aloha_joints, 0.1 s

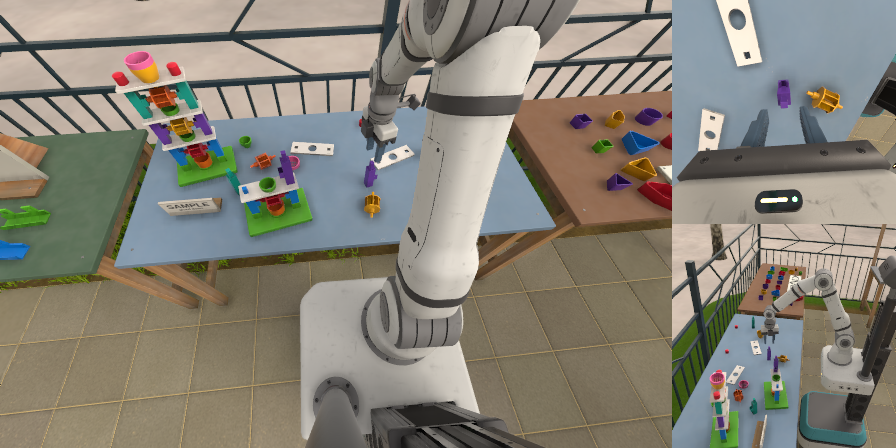R joints 1 22 114 0 44 -110, 530 -9 154, 0 0 -100, -95 -31 0, 42. Torso joints 410. Base. Camera -11 145 704, 49 -4 -87, -8 -100 0
[0.022, 0.384, 1.987, 0.006, 0.769, -1.912, 0.38, 0.410, 0.000, 0.000, 0.000]

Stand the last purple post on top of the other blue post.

[0.019, 0.406, 1.995, -0.001, 0.738, -1.901, 0.38, 0.410, 0.000, 0.000, 0.000]
